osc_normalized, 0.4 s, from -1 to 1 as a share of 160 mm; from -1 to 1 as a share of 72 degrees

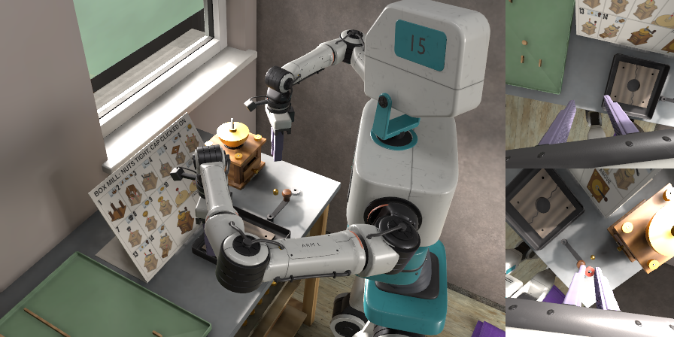R 378 -258 174, 0 1 -100, 42 -91 -1, 19. L 450 139 197, 0 0 -100, 5 -100 0, 61. Base. Camera 139 1009 1215, 18 -74 -65, -97 -24 0

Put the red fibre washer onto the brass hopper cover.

[0.484, -0.275, 0.244, -0.001, -0.004, 0.280, 1.00, 0.000, 0.000, 0.000, 0.000, 0.000, 0.000, 0.05, 0.000, 0.000, 0.000]
